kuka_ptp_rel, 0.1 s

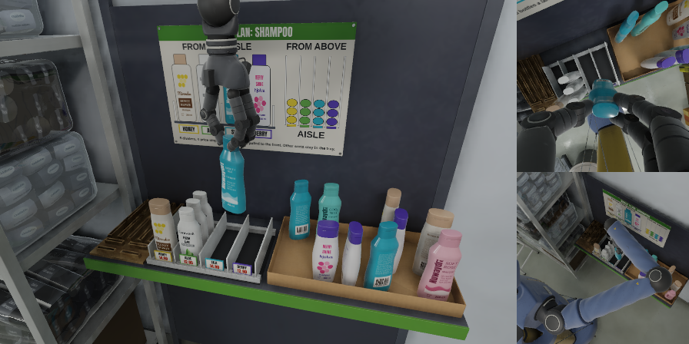R joints 117 38 -117 118 -72 14 -79, 675 -190 364, 0 -1 -100, -41 -91 1, 25, tips 0 -24 176, 15 25 178, -15 21 177. Torso joints 907. Base. Camera 59 -416 605, 87 23 -45, 24 -97 -2

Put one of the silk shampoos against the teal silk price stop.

PTP_REL {A1 -1.77, A2 -1.56, A3 -0.52, A4 -0.27, A5 1.13, A6 -1.50, A7 -5.02}
GRIP(10.1)
